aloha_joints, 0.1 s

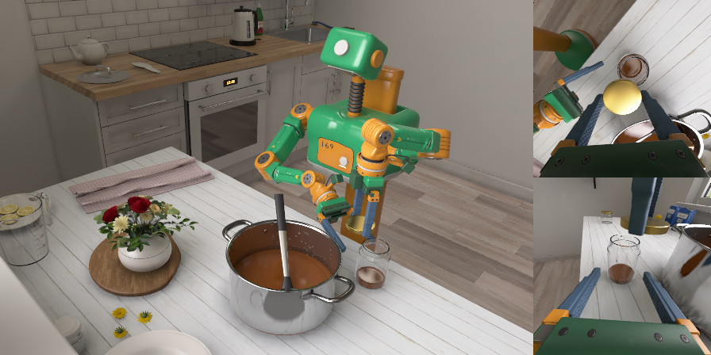R joints 58 0 -78 95 29 -36 -150, 357 246 67, 31 90 -31, 94 -33 1, 80. L joints 133 46 -115 71 116 -105 -17, 389 269 156, 1 -2 -100, 63 77 -1, 69. Torso joints 658. Camera 1197 712 742, -64 -60 -47, -70 72 3
[2.317, 0.798, -2.015, 1.238, 2.019, -1.831, -0.298, 0.86, 1.016, -0.009, -1.359, 1.658, 0.509, -0.625, -2.624, 0.99, 0.658]

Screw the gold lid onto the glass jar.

[2.317, 0.798, -2.015, 1.238, 2.019, -1.831, -0.298, 0.74, 1.016, -0.008, -1.358, 1.658, 0.509, -0.624, -2.623, 0.99, 0.658]
